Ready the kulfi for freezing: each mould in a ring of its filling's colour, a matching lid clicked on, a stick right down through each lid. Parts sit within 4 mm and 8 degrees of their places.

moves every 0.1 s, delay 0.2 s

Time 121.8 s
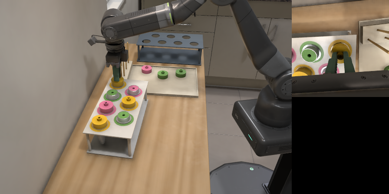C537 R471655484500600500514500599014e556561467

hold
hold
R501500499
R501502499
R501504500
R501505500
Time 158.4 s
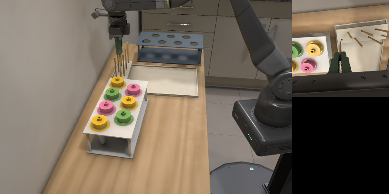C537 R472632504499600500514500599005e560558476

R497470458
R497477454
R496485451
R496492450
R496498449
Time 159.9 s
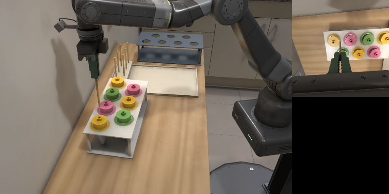C537 R460619427500600500514500599005e552569441

R501499498
hold
hold
hold
hold
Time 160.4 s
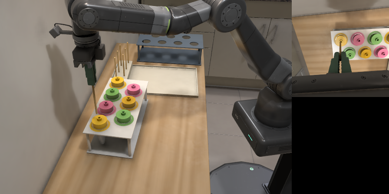C537 R460620425500600500514500599005e552569440

hold
R501499502
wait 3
R503503501
R506506501
R505507501
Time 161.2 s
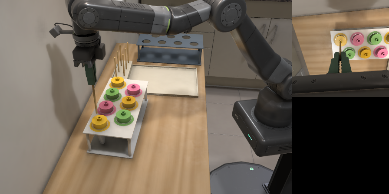C537 R460621425500600500514500599005e552569440

R503508501
R501512500
R501516500
R501524500
R501532501
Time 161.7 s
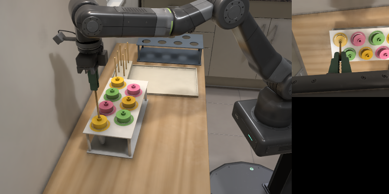C537 R461628425500600500514500599005e553568440

R501536501
R501534501
R501524501
R501514500500500500520
hold
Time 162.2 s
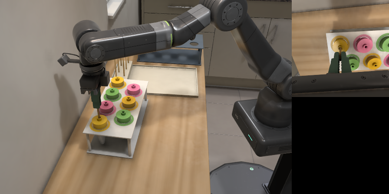C537 R461644425500600500514500599005e552569440

R501501500
hold
R501499501
hold
hold
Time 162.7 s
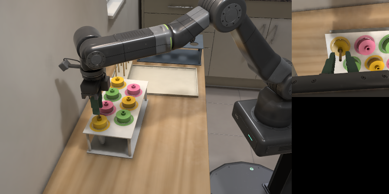C537 R461646425500600500514500599025e551569440

hold
hold
R501490500
R501482502
R501479510
R501481521
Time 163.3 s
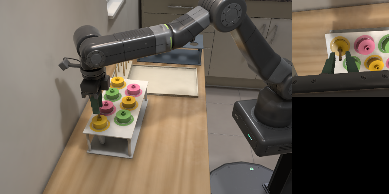C537 R461643425500600500514500599025e552569440

R501489537
R501499549
R501504555
R501504555
R501503555
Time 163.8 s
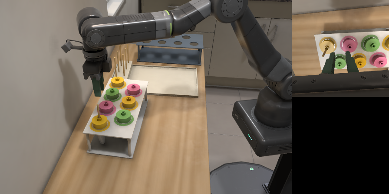C537 R462638446500600500514500599025e554564450

R501504554
R501504554
R502504554
R502504555
R501504555
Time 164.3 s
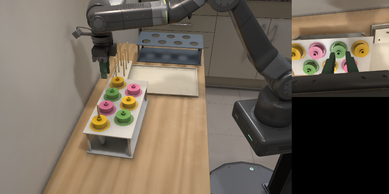C537 R464641476500600499514501599025e554563464

R501504554
R501504553
R501504552
R501503549
R502502537
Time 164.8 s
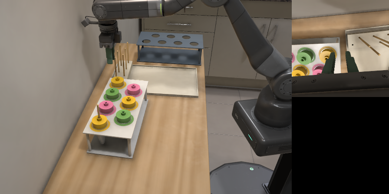C537 R465643504500600499514501599025e552566478

R502501524
R501500510
hold
R501499499
hold
